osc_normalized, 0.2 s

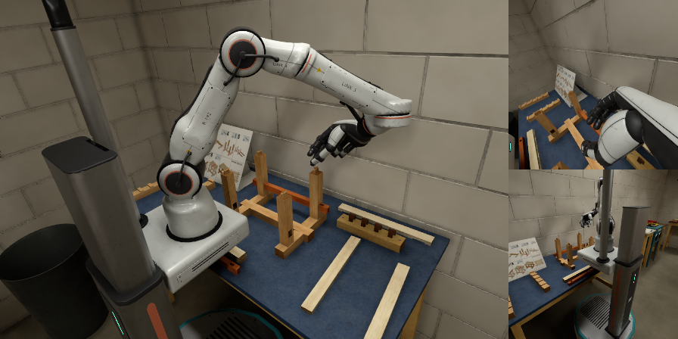R 453 -170 338, -45 53 -72, 81 57 -9, 34, tips 21 38 177, 34 94 178, 9 94 178, -14 57 94, -30 55 84. Base. Camera -316 -684 804, 61 64 -47, 68 -72 -10

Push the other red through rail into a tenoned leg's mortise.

[-0.103, 0.160, 0.139, -0.002, 0.026, 0.211, 0.49, 0.000, 0.000, 0.000, 0.000, 0.000, 0.000, 0.000, 0.000, 0.000, 0.000, 0.000, 0.000, 0.000, 0.000, 0.000, 0.000, 0.000, 0.000]
